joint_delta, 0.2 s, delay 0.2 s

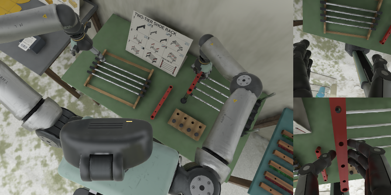R joints 96 15 -124 65 -68 15 -119, 632 -185 228, -2 -11 -99, -17 -98 11, 22, tips 0 -22 145, 23 18 147, 0 18 147, -23 18 147. L joints -22 129 23 123 -66 27 -126, 430 363 443, -1 0 -100, 0 -100 0, 126, tips 0 76 145, 23 -74 147, 0 -74 147, -23 -74 147. Torso joints 899. Base. Camera 99 -68 1260, 26 11 -96, 36 -93 -1

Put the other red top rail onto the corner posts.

R500500500500500500500517t500492499i500509499m500509499r500510499 B500500500
